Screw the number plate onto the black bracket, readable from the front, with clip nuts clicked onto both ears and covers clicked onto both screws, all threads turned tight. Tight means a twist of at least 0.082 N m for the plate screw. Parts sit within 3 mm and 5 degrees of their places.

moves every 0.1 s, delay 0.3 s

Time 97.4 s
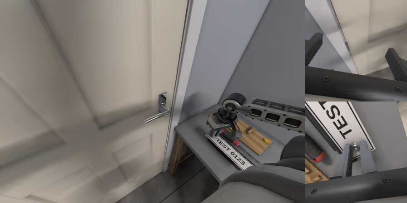C541 R575625329500600500404500473015e618549276 L379511224476554581596528509110e421534139 E474541

hold
hold
hold
hold
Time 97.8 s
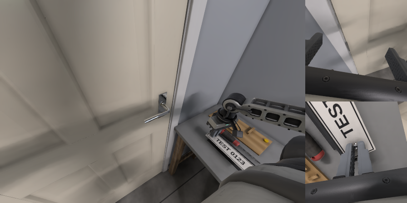C541 R575625330500600500404500472008e618549276 L379511224476554581596528509110e421534139 E474541

R499500500500523500500
R499500500500546500500
R499500500500555500500
R499500499500556500500
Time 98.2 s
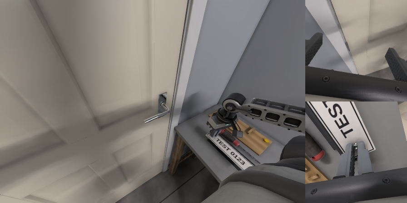C541 R575625330500600500403500476008e618550276 L379511224476554581596528509110e421534139 E474541

R498500500501556501500
R498500500501556501500
R498500500500556501500
R497500500500556501500
